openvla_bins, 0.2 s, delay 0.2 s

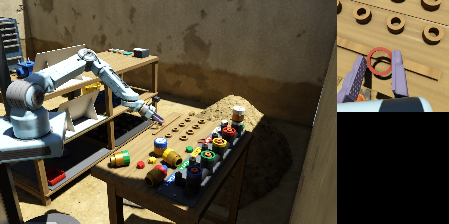R -41 50 1429, 80 59 11, -7 28 -96, 40. Base. Camera 674, 3 -91 -41

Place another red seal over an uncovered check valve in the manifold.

147 127 98 131 126 134 134 128 128 128
